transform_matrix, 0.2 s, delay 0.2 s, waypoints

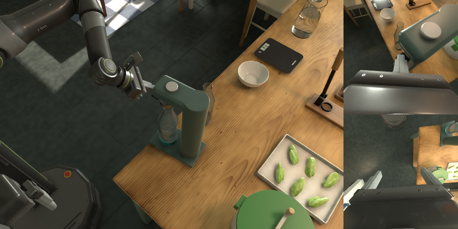R 598 81 631, 0 0 -100, 0 100 0, 110. L 399 579 335, 35 62 -70, 87 -50 0, 0. Camera 826 194 1097, -35 39 -85, 74 67 0
right matrix: -1.000 -0.001 -0.003 0.598 -0.001 1.000 -0.002 0.081 0.003 -0.002 -1.000 0.631; gripper: 0.110
left matrix: 0.354 0.866 0.353 0.399 0.609 -0.500 0.616 0.579 0.709 -0.003 -0.705 0.335; gripper: 0.000

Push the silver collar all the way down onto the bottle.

right matrix: -1.000 -0.001 -0.001 0.598 -0.001 1.000 -0.001 0.081 0.001 -0.001 -1.000 0.630
left matrix: 0.358 0.859 0.365 0.400 0.600 -0.512 0.615 0.581 0.715 -0.001 -0.699 0.308
